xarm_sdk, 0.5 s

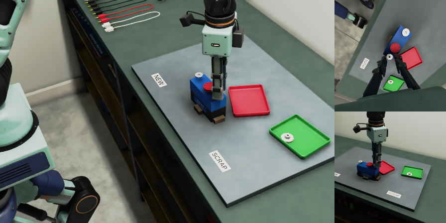R 520 -148 118, 0 0 -100, 70 72 0, 26. Base. Camera 78 -808 761, 31 68 -67, 88 -47 -7
arm.set_servo_cartesian([520.2, -147.6, 118.0, 179.9, 0.2, 135.9])
arm.set_gripper_position(163)
base.move(0.0, 0.0, 0.0)

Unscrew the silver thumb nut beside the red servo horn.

arm.set_servo_cartesian([515.8, -149.2, 117.0, 179.8, 0.2, 99.9])
